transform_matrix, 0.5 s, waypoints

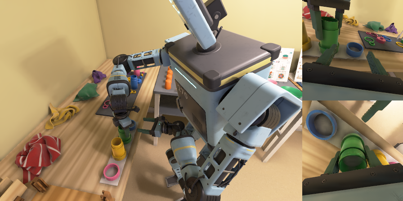R 405 -99 76, 0 1 -100, -33 94 1, 58. L 294 -116 74, 78 -60 -17, -61 -79 0, 80. Base. Camera 445 464 718, -26 -75 -61, -95 32 1
right matrix: -0.943 -0.334 -0.001 0.405 -0.334 0.943 0.007 -0.099 -0.001 0.007 -1.000 0.076; gripper: 0.058
left matrix: 0.135 -0.610 0.781 0.294 -0.107 -0.793 -0.600 -0.116 0.985 -0.003 -0.173 0.074; gripper: 0.080
base: 0.000 0.000 0.000

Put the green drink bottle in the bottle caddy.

right matrix: -0.942 -0.334 -0.001 0.405 -0.334 0.942 -0.004 -0.098 0.002 -0.003 -1.000 0.075; gripper: 0.078
left matrix: 0.135 -0.610 0.781 0.294 -0.108 -0.793 -0.600 -0.115 0.985 -0.003 -0.173 0.075
